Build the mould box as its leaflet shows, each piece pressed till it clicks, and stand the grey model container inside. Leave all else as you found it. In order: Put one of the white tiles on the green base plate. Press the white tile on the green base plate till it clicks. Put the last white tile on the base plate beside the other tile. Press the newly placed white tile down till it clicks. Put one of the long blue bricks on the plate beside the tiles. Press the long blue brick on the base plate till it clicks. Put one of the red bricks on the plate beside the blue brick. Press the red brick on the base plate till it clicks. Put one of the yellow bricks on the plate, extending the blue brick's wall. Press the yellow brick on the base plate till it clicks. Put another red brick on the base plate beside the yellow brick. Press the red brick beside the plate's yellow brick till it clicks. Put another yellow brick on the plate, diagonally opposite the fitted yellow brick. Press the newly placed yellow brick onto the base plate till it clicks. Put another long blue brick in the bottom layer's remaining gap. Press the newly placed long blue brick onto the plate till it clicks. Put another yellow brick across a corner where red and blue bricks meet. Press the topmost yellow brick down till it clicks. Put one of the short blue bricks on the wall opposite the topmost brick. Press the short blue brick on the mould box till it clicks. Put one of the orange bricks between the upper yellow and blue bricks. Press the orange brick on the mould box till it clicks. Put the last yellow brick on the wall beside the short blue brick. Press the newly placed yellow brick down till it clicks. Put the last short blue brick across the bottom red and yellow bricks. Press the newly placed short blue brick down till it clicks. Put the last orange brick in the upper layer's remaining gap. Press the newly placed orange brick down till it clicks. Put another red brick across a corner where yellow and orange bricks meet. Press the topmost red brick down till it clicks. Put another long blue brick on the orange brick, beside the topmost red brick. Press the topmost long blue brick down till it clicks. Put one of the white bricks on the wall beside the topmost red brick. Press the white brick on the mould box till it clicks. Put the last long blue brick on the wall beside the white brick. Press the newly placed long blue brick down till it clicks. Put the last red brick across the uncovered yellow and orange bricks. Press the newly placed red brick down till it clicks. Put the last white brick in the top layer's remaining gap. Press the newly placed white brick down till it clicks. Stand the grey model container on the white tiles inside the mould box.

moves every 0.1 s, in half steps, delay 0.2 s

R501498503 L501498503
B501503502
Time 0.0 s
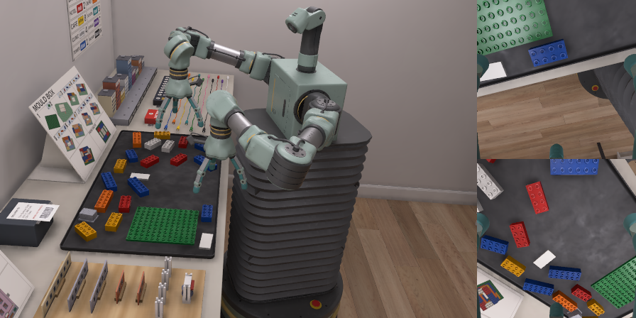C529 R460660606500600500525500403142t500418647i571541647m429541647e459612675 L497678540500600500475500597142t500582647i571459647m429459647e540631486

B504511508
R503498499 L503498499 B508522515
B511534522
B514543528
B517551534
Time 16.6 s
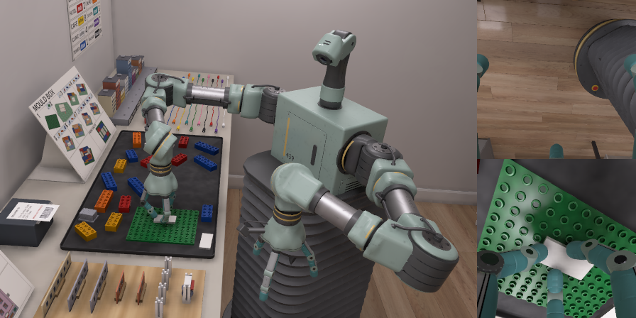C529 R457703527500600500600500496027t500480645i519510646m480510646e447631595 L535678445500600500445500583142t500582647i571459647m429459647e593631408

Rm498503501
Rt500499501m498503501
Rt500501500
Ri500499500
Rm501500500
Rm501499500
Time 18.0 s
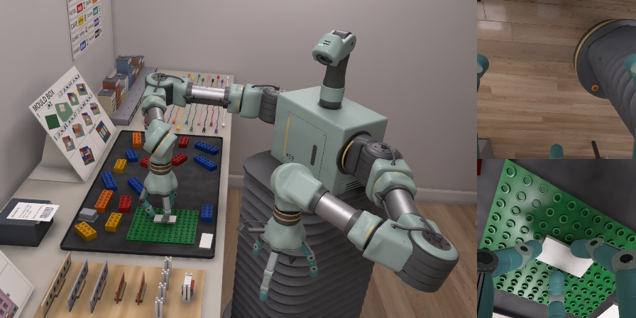C529 R457702527500600500600500493031t500476646i521512646m480512646e447631596 L535678445500600500445500583142t500582647i571459647m429459647e593631408

R515500488488572498500t500501501i500500501m499501501
R514506491489558499500t500502499i497498499m502499500
R509512496t500503499i496498499m504498499
R505520498t500501500i499499500m501500500
R502526501t500499501i502501501m498501501
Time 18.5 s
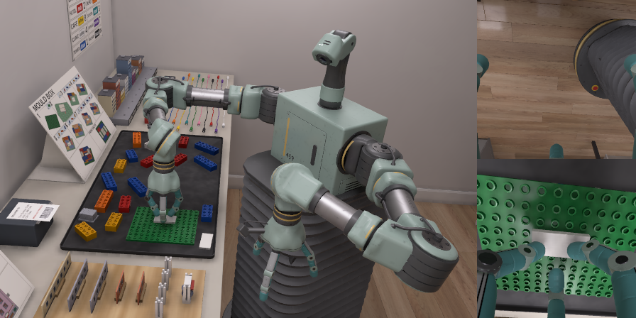C529 R459702524500600493588497452026t500478646i518511646m482510646e447636598 L535678445500600500445500583142t500582647i571459647m429459647e593631408

R501530503
R501538503t500498502i504502502
R501538503501500498500
R503536504t500496502m501500500
Rt500500501i498498500m505497498
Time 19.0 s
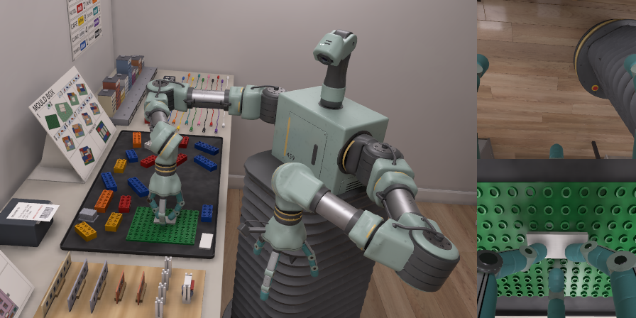C529 R459704524499600492586497449024t500481645i516510645m481511646e447637598 L535678445500600500445500583142t500582647i571459647m429459647e593631408

Rm506497498
Rt500500501
hold
R506526501
R505492498
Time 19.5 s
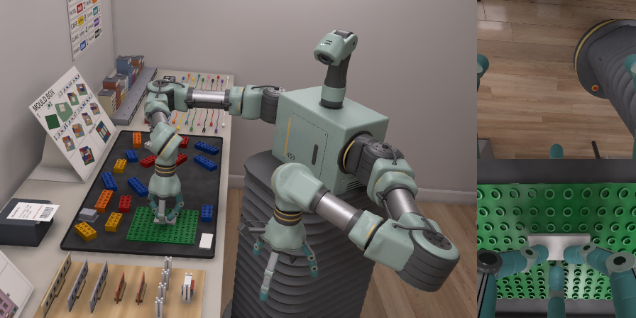C529 R459704524498600492586498448016t500482643i513509643m486508645e447637597 L535678445500600500445500583142t500582647i571459647m429459647e593632408

R513456493499496497500e498468490 Le500502500
R542436472506482506500t500499502
R576428454513466518500
R606450441520452531500t500495501i505503501m494503501
R617474433522444536500t500484501i516509502m484509502
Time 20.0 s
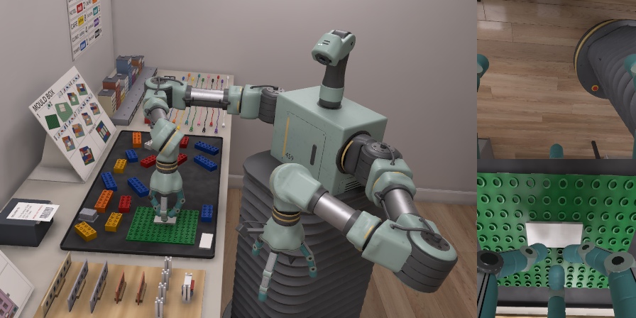C529 R464697521496600495589501455018t500481645i514508644m487508645e447631590 L534678445500600500445500583142t500582647i571459647m429459647e593632408

R611490434519446537500t500477501i522513502m477513502
R598500443514454533500i519511501m480511501
R570510462508468523500m488507500
R543518479504482514500t500496500
R519516494502492505500
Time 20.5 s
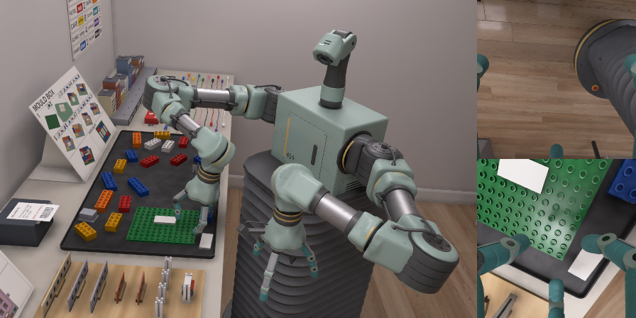C529 R484695508473596502596527489067t500458646i536521647m464521647e454621557 L535678445500600500445500583142t500582647i571459647m429459647e593632408

R507510499
hold
hold
hold
R504510502
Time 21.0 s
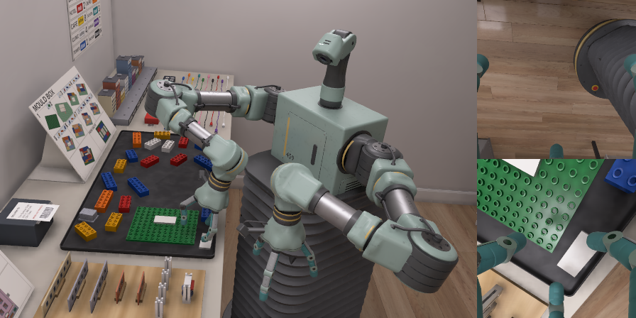C529 R486697507471596502595530493071t500456646i538522646m463522647e456622553 L535678445500600500445500583142t500582647i571459647m429459647e593632408

R504522502
R503530504
R501530503
R501524503
R501520503
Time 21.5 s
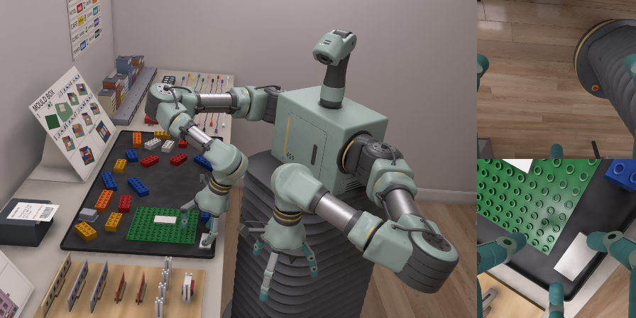C529 R487701507471596502595529493071t500456646i538522646m463522647e455625552 L535678445500600500445500583142t500582647i571459647m429459647e593632408

R501512503
hold
hold
Rt500504500i497498500m504498500
Rt500505500i496498500
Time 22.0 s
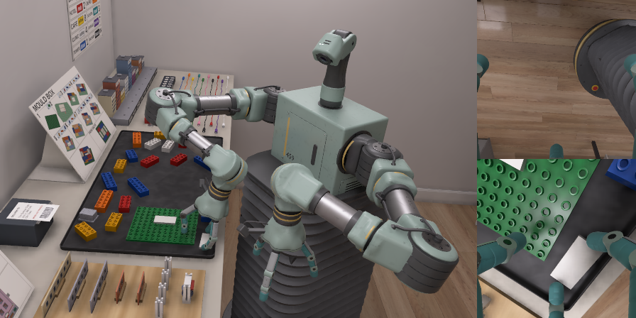C529 R487704507471596502595529493071t500456646i538522646m463522647e455627552 L535678445500600500445500583142t500582647i571459647m429459647e593632408

Rt500505500i496498500m504498500
Rt500505500i496498500m504497500
Rt500505500i496497500m504497500
Rt500505500i500499500m501500500
Rt500505500i500501500m500501500
Rt500505500i500501500
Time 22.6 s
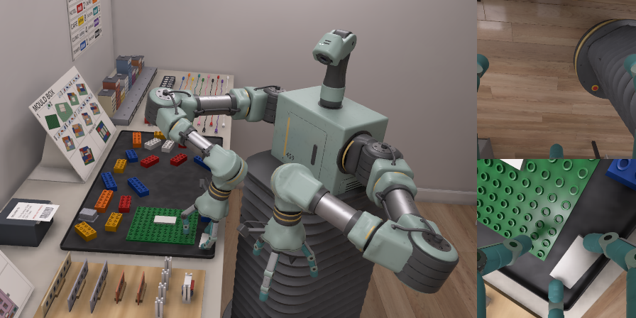C529 R487704507471596502595529493060t500464647i534519647m466518647e455627552 L535678445500600500445500583142t500582647i571459647m429459647e593632408

Rt500505500
Rt500505500
Rt500505500
Rt500505500
Rt500505500
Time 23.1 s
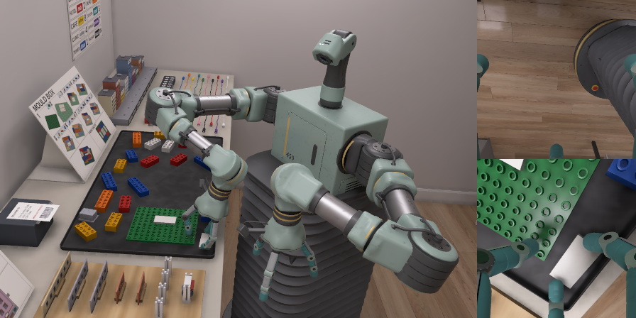C529 R487704507471596502595529493055t500472646i535519647m466519647e455627552 L535678445500600500445500583142t500582647i571459647m429459647e593632408

Rt500505500
Rt500505500
Rt500505500
Rt500505500
Rt500505500
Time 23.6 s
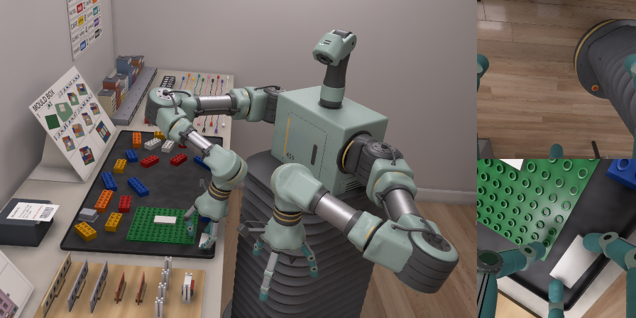C529 R487704507471596502595529493050t500480646i535519647m466519647e455627552 L535678445500600500445500583142t500582647i571459647m429459647e593632408

Rt500505500
Rt500505500
Rt500505500
Rt500505500
Rt500505500
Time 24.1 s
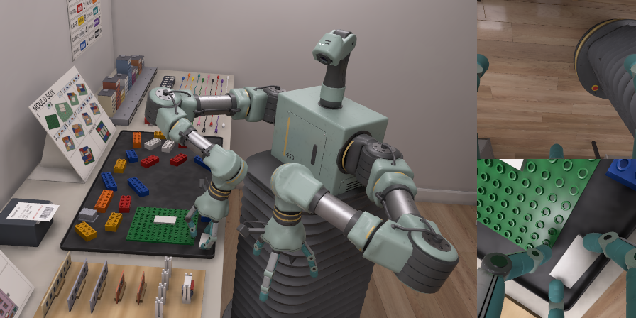C529 R487704507471596502595529493045t500487647i535519647m466519647e455627552 L535678445500600500445500583142t500582647i571459647m429459647e593632408

Rt500505500
Rt500505500
Rt500503498i494497499m506497499
Rt500503497i492496498m508496498
Rt500502498
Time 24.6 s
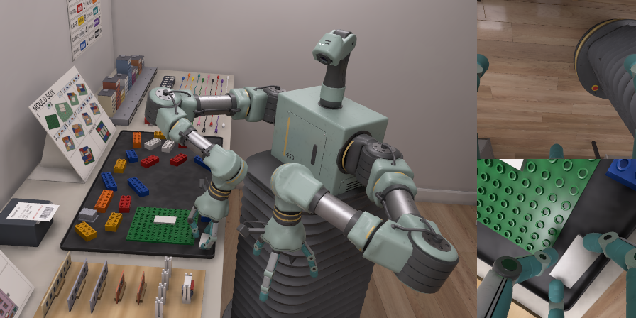C529 R487704507471596502595529493040t500495647i535519647m466519647e455627552 L535678445500600500445500583142t500582647i571459647m429459647e593632408

Rm508497498
hold
Ri492498499
hold
hold
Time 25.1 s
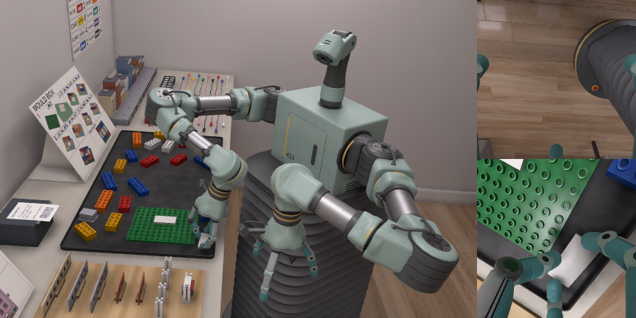C529 R487704507471596502595529493037t500497644i534517647m466517647e455627552 L535678445500600500445500583142t500582647i571459647m429459647e593632408

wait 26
R495474504500492500500
R487450507500480500500
R469444511500452500500
R454458519501422498500
R442476524503400499500
R438488524502390501500
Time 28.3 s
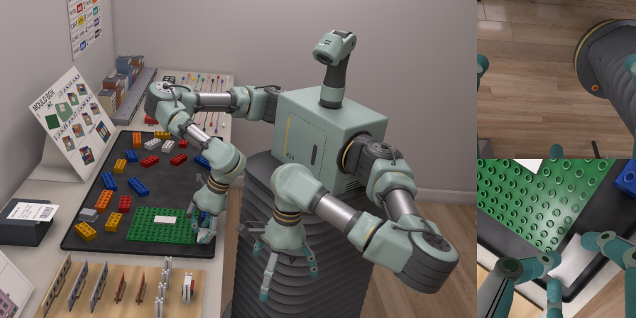C529 R484698508471596498595529508037t500497644i534517647m466517647e453620559 L535678445500600500445500583142t500582647i571459647m429459647e593632408

R438494524502386501500e478484619
R440496523500384500500e485490619
R440496523500384500500e491492615
R439498522500388500500
R440498520500398500500
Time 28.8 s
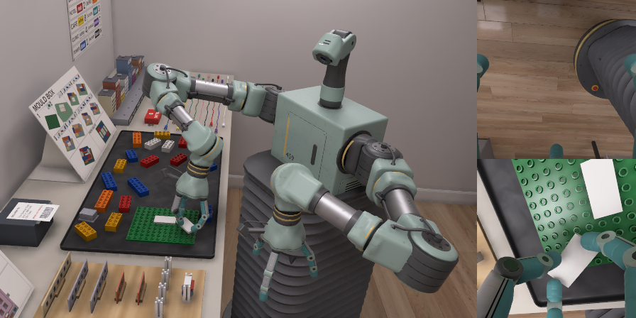C529 R472696511481596480563528573037t500497644i534517647m466517647e449616583 L535678445500600500445500583142t500582647i571459647m429459647e593632408

R445502518499412502500
R459510514499434502500
R472518510499454502500
R486520506
R495516502500488500500
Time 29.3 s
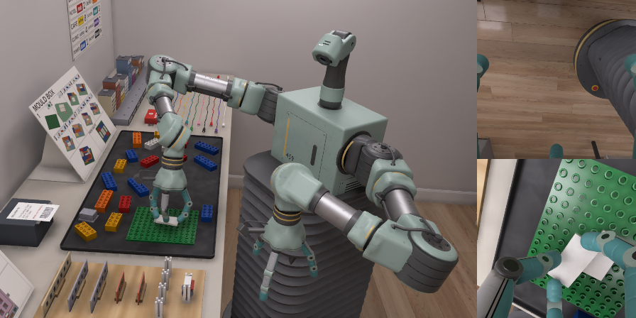C529 R461697515496596472508528596037t500497644i534517647m466517647e449617596 L535678445500600500445500583142t500582647i571459647m429459647e593632408

R499510502
hold
hold
hold
hold
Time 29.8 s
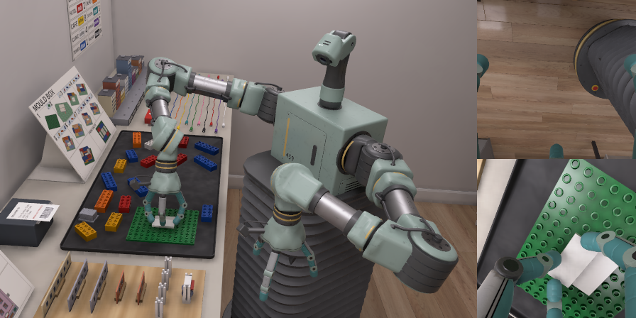C529 R460700515498596472500528596037t500497644i534517647m466517647e448619596 L535678445500600500445500583142t500582647i571459647m429459647e593632408

R503500499
R504502497501500503500
R503506499
R504508502
R503508504500502500500
hold
R501502503
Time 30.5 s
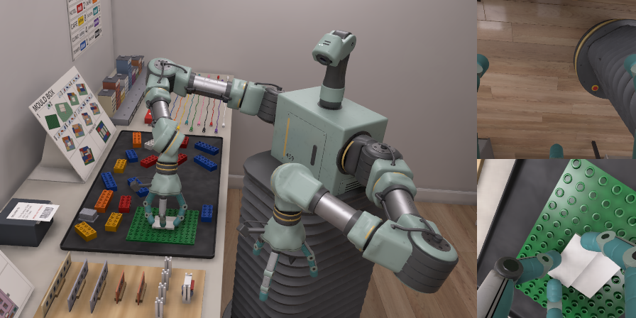C529 R460701514497596473500527596037t500497644i534517647m466517647e448620595 L535678445500600500445500583142t500582647i571459647m429459647e593632408

R501502503
Rt500490502i494500499m505500499
Rt500478503i499503500m500503500
Rt500463502i502505500m497505500
Ri503505500m497506501
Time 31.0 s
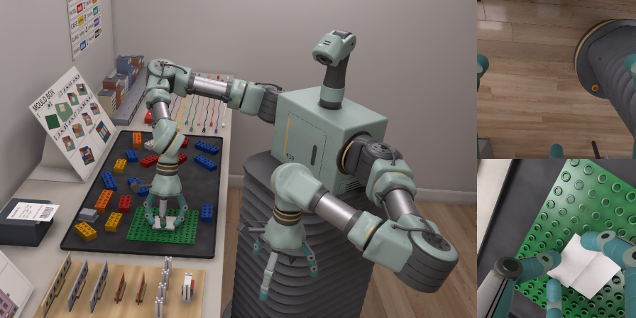C529 R460702515497596473500527596040t500492645i535517647m466516646e448620595 L535678445500600500445500583142t500582647i571459647m429459647e593632408

Rt500480499i503505500m496506501
Ri503504500m497505501
Rm498504500
hold
Ri500499500
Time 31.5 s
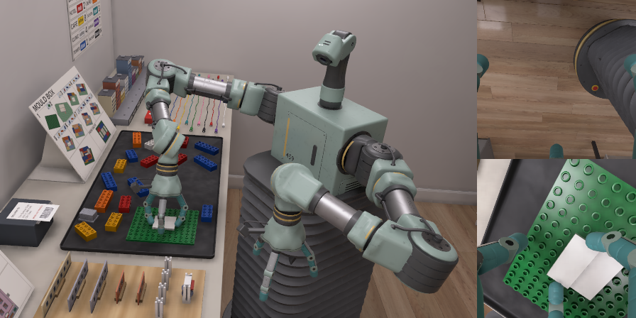C529 R460702515497596473500527596071t500457646i538523647m463521647e448620595 L535678445500600500445500583142t500582647i571459647m429459647e593632408

Ri499499500
hold
Ri499499500
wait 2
R501498503
R499496502
R497496501
R496496500
Rm500501500
R499498502
Rm501500500
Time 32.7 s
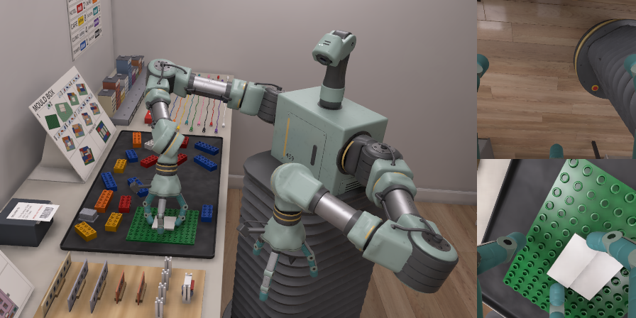C529 R459702515497596473501527596072t500457646i538522647m461524647e448620595 L535678445500600500445500583142t500582647i571459647m429459647e593632408

Rm501498500
Rm502498500
Rm502498500
Rm502498500
Rm502498500
R502494501
R504490502
R504486502m502499500
R504484502m501500500
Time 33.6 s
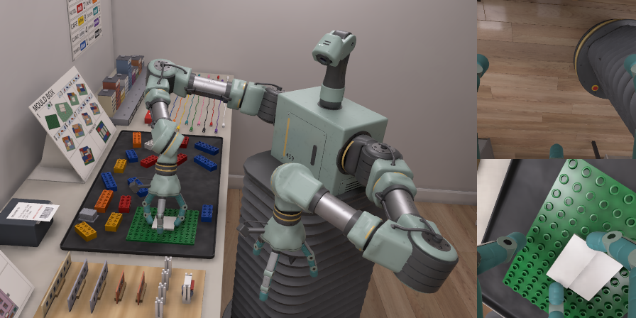C529 R459702515497596473500528596070t500457646i538522647m463521647e448620596 L535678445500600500445500583142t500582647i571459647m429459647e593632408

R504486502505500498500t500505500i495498500m505498500
R503492504517500498500
R501498503527500496500t500512500i489494500m510494500
R500504504531500496500t500502500i497498499m503498499
R501506503529500497500t500505499i494496498m506496498
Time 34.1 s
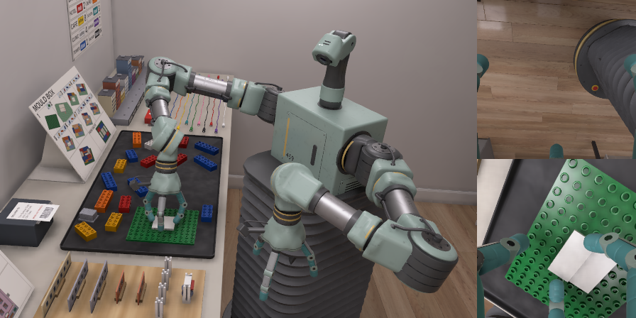C529 R460700515498598479501521598059t500462646i533519647m468519647e449617592 L535678445500600500445500583142t500582647i571459647m429459647e593632408

Rt500504500i496497500m503498500
Rt500504499i496497499m504498499
Rt500501501i500500501m501500501
Rt500508501i493496501m507496501
Rt500510501i493496501m504498501
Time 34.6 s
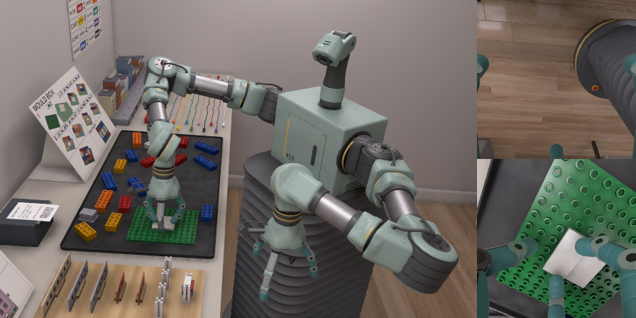C529 R460701516500600492501508600045t500468646i526515646m474515646e449615585 L535678445500600500445500583142t500582647i571459647m429459647e593632408

Rt500503499i495497499m504497499
Rt500503500i497499500m503498500
Rt500503499i497498499m503498499
Rt500507498i494497498m506497498
Rt500501500i499499500m501499500
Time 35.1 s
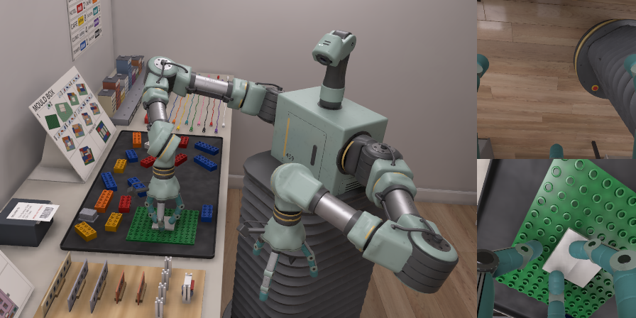C529 R460701516500600492501508600031t500476647i520512646m480512646e449615585 L535678445500600500445500583142t500582647i571459647m429459647e593632408

Rt500503499i496498499m504498499
R501502503t500497501i502501501m498501501
R501512503t500499501m499501501e499504493
R501522503
R501530503
R501532503
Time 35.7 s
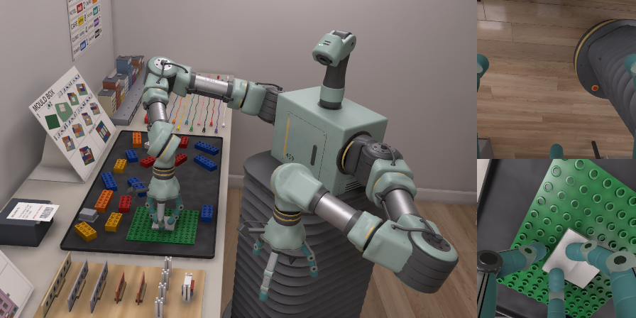C529 R460702516500600492501508600027t500478646i518510646m482511646e449615584 L535678445500600500445500583142t500582647i571459647m429459647e593632408

R500540504i501500501m499500501
R500540504501500498500i501501502
R500536504m498501503
Ri502502503
Ri502502504
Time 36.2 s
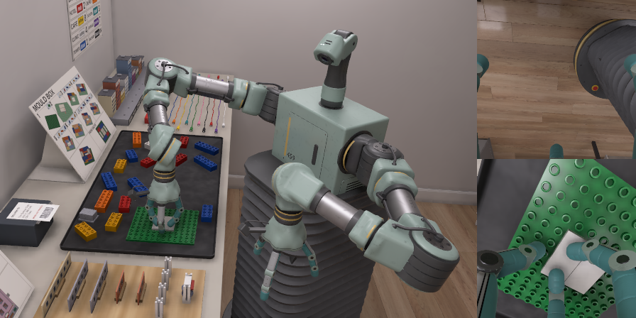C529 R460704516499600492501508600026t500478647i518510644m482510644e449616584 L535678445500600500445500583142t500582647i571459647m429459647e593632408

Rm498502504
hold
R501528503i503503505m497502505
R500494500m497503505
R499456506i504504505m496503505
R498440546498506499500
